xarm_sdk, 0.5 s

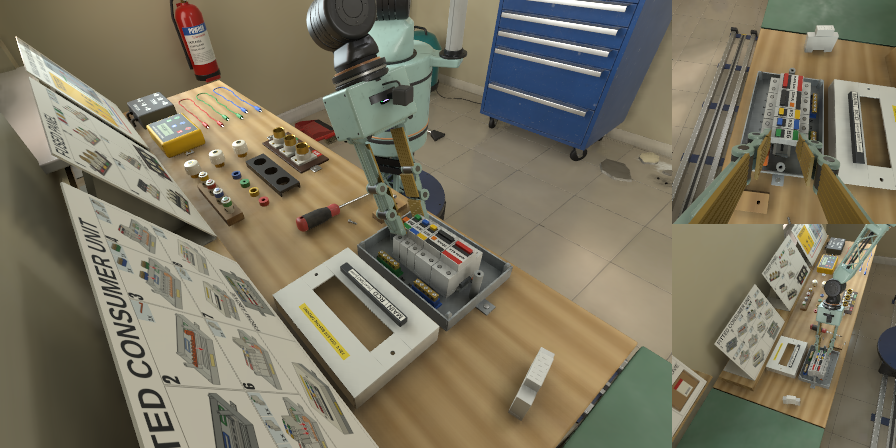R 791 319 87, 20 40 -89, 89 -45 0, 44. Base. Camera 1275 465 534, -63 -39 -67, -44 89 -10
arm.set_servo_cartesian([791.3, 318.8, 87.3, -179.9, -26.6, 63.2])
arm.set_gripper_position(211)
base.move(0.0, 0.0, 0.0)

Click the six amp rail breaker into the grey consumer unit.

arm.set_servo_cartesian([791.4, 318.7, 86.3, -180.0, -26.3, 63.3])
arm.set_gripper_position(270)
